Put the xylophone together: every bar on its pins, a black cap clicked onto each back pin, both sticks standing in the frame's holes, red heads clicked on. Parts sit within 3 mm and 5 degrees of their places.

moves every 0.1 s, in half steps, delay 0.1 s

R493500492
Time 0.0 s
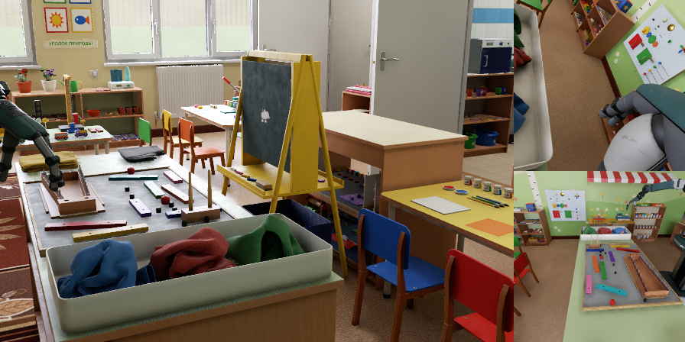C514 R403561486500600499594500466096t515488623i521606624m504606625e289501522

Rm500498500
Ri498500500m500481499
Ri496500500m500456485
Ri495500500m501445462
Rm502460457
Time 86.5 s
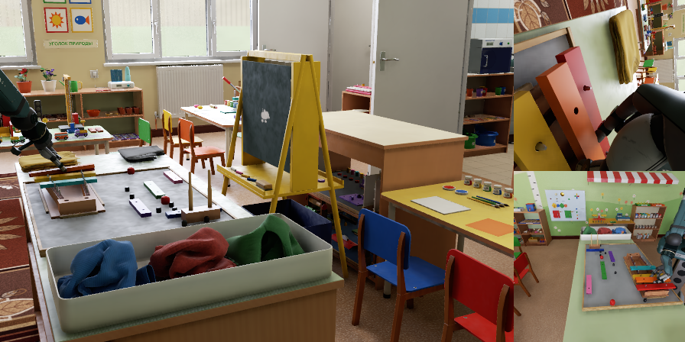C514 R338611706554582518458508590014t515526624i515566625m507545563e304507607

R484504505t500499500i500501500
R484500505t500497500i500503500
R484486505t500496500i500505500
R484470505
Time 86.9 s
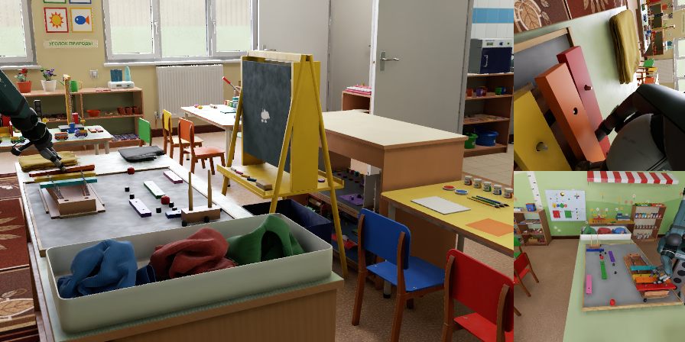C514 R338610706555582518458508590019t515523624i515569625m507545563e304507607

R483466503i500503500m500499504
R483474503m500500506
R482488506i500501500m500500506
Rm500500506
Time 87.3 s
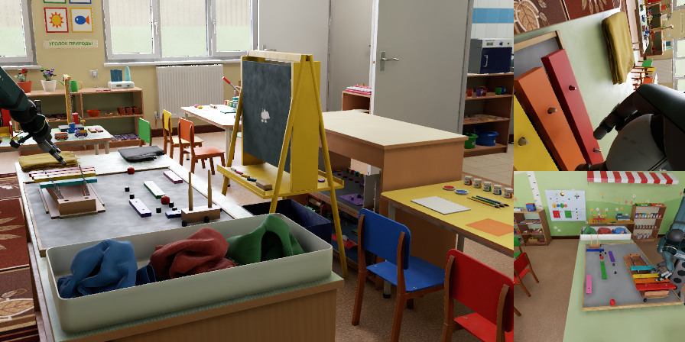C514 R338605706554582518458508590022t515521624i515572625m507544568e303505604

Rm500499505
hold
R487498505t500496500i500503500
R495488507501508502500m499500501
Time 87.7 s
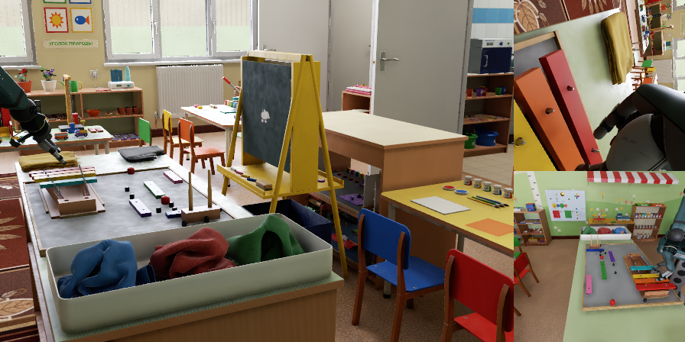C514 R338604706554582518458508590022t515521624i515573625m507543573e303505604

R504480511502514508500t500497500
R516486516505524513500i500501500m500500501
R527500519507528517500
R534508522508532518500
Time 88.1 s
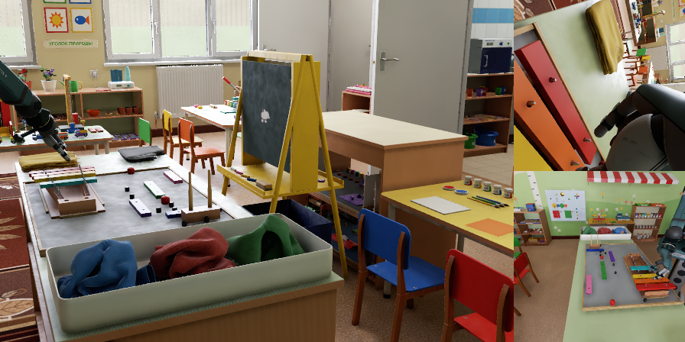C514 R344602708549586514470502595026t515518624i515576625m506543574e305506604

R534510522511532519500
R534510519511532519500
R534510519511532519500
R535510521511530519500
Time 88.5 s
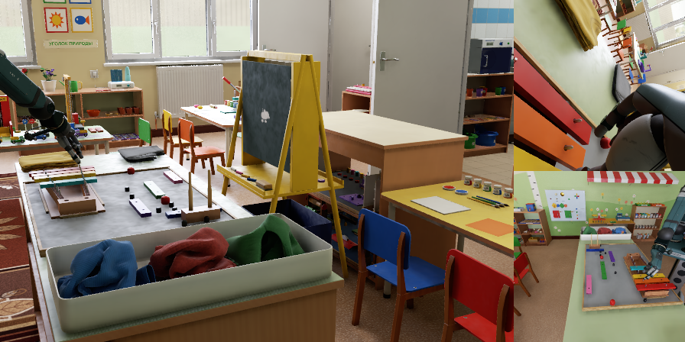C514 R353603711538592511492492599026t515518624i515576625m506543574e309509608

R535510521511530519500
R535510521513530518500
R537510520513530518500
R537510520513530518500
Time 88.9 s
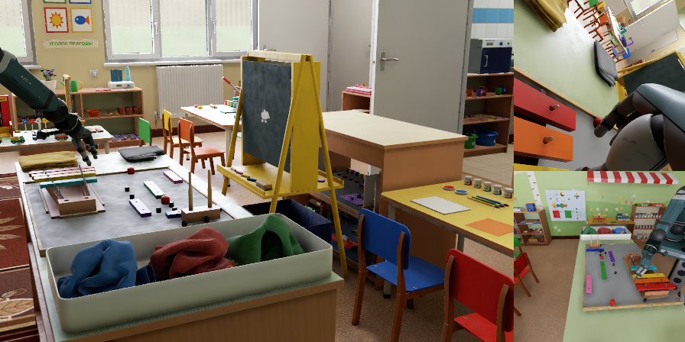C514 R363605714527595512514484598026t515518624i515576625m506543574e314513611

R537510520514530520500
R537510520514530520500
R537510520514530520500
R539512519516530519500
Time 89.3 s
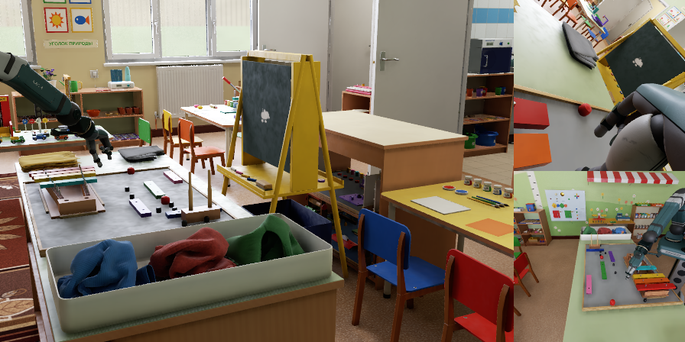C514 R373607717516597517537479590026t515518624i515576625m506543574e319517614

R539512519516530519500
R539512519516528519500
R540512521516528519500
R540510521516528519500
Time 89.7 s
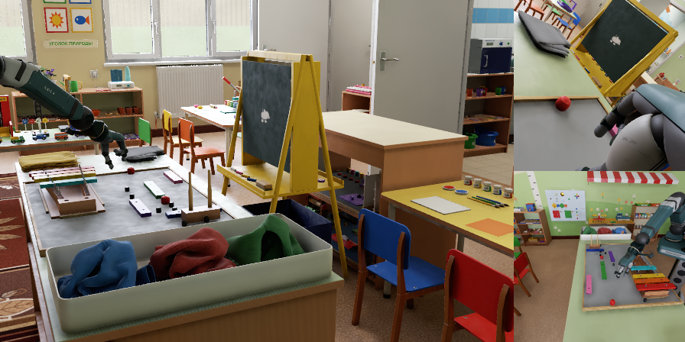C514 R383609720506597525557476578026t515518624i515576625m506543574e324523617

R540512521516528519500
R539512519517528518500
R541512518517528518500
R541512518518528519500
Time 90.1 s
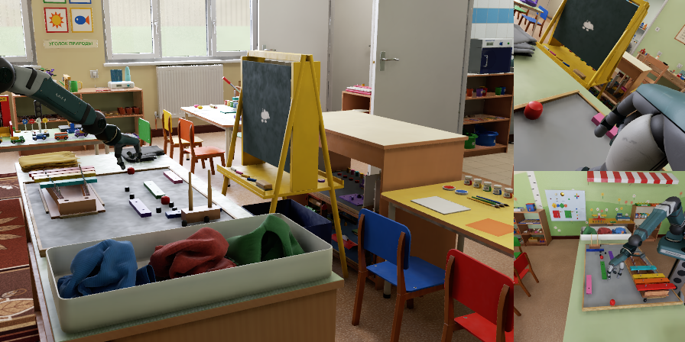C514 R393611723498593536574477563026t515518624i515576625m506543574e330529619

R540514521518528519500
R542514520518528519500
R542512520518526519500
R542512520520526518500
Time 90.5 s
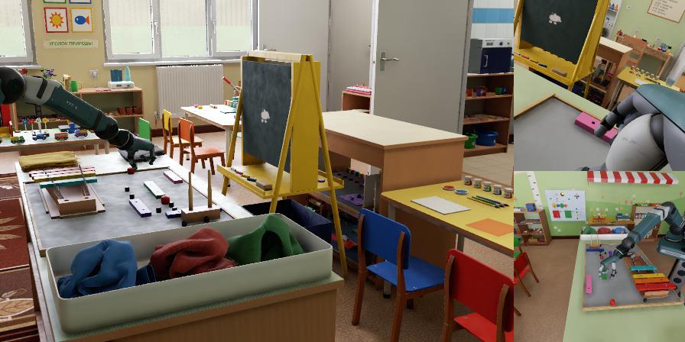C514 R403613727492587548588483545026t515518624i515576625m506543574e335536621

R543512519520526518500
R543514519520526518500
R542514520520526518500
R542514520520526518500
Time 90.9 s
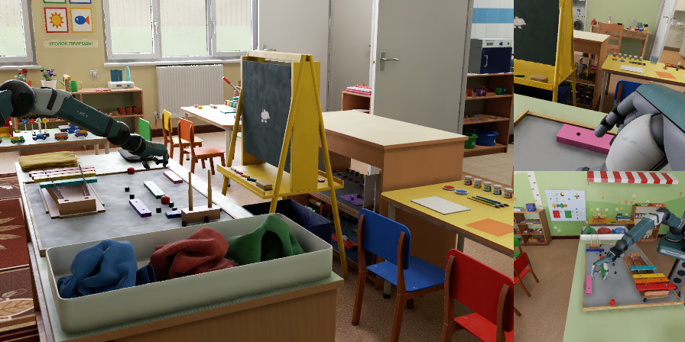C514 R414615730490578562596491527026t515518624i515576625m506543574e340546623

R541512518520524518500
R530510515515520514500
R519508512512514509500
R505504509
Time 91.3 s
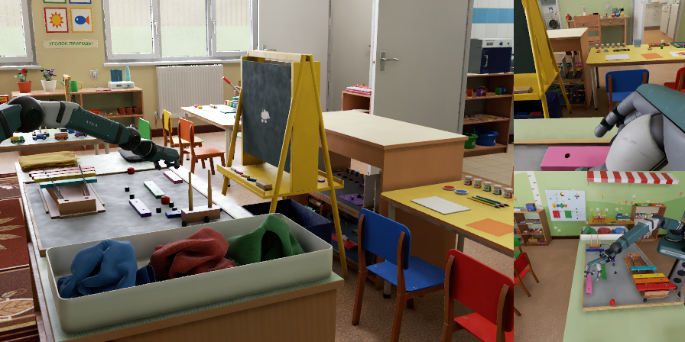C514 R422617733491569571599499513026t515518624i515576625m506543574e343555625

R494502506503504501500
R490500506
hold
hold
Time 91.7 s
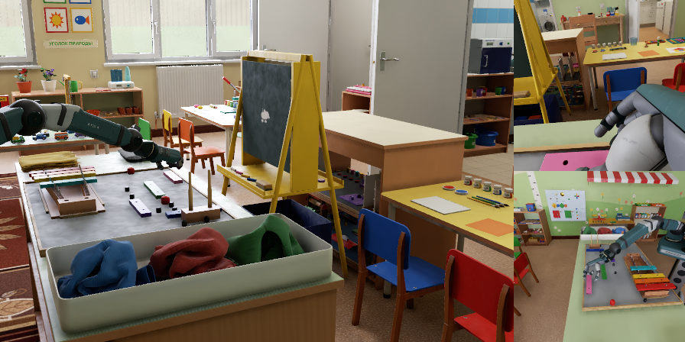C514 R423617733491568573599500512026t515518624i515576625m506543574e344556625

hold
hold
R490500506
R492500507
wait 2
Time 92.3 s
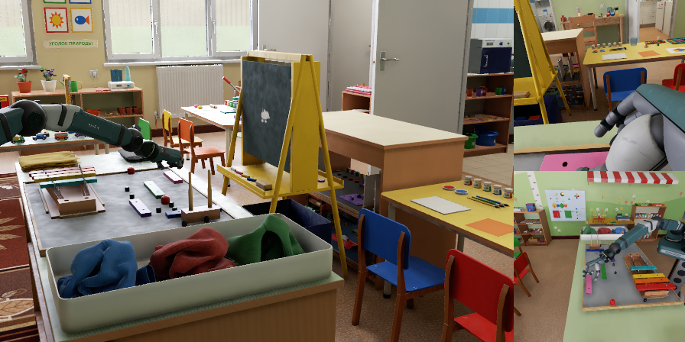C514 R424617733491568573599500512026t515518624i515576625m506543574e344557625

hold
R490518506
R490536506
R490542506
R488532507
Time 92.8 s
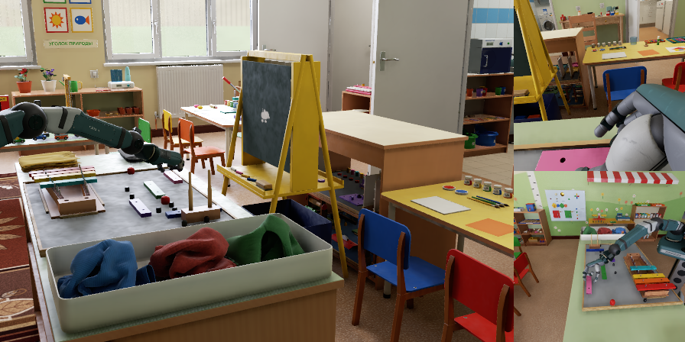C514 R424621733491568572599500512026t515518624i515576625m506543574e344560625

R484520505
R480510502
R479504500
R479502500
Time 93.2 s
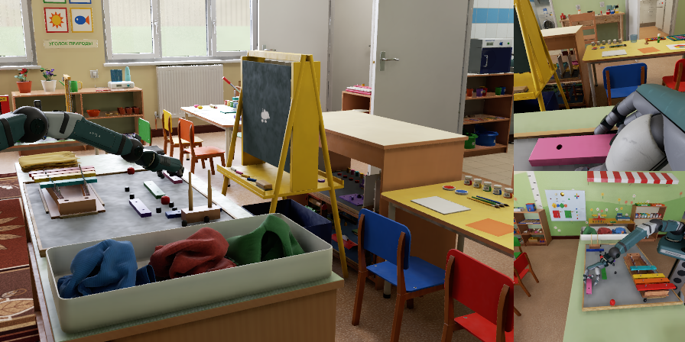C514 R423625733491568573599500512026t515518624i515576625m506543574e344560625

hold
hold
R488502507
hold
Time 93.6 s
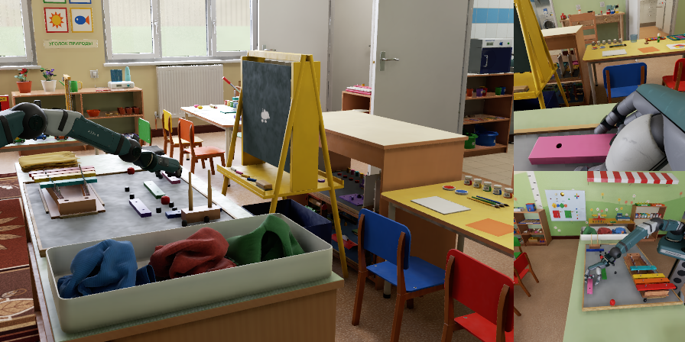C514 R422625732491568573599500512026t515518624i515576625m506543574e344558625

Rt500505500i500495500
hold
Ri500495500
Rt500504500i500494500
Ri500494500
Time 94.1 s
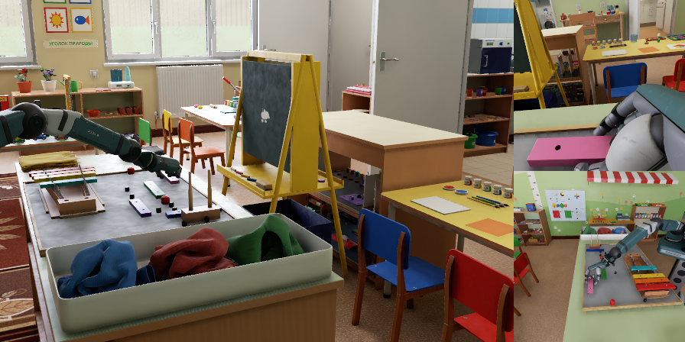C514 R422625732491568573599500512019t516523624i515572626m506543574e344558625

Rt500503500i500494499
Rt499503500i500493499
Rt499500500i500498499
Rt500507498i501492498m500500499
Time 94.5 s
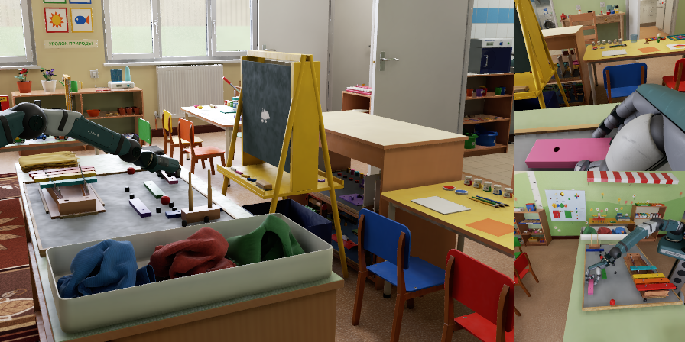C514 R422625732491568573599500512016t516525624i515568625m506543574e344558625

Rt501514496i502485496m500500497
Rt501516496i502483496
Rt500510498i501490498m500500497
Rt500507499i501493499m500500497
Rt500508498m500500497
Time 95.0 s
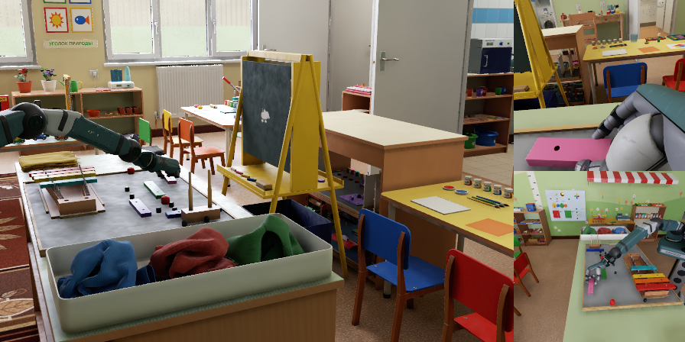C514 R422625732491568573599500512015t516525624i515567625m507543570e344558625

Ri501493498m500500497
R490498506m500500497
R490478506
R490452506m500500497
R488424507
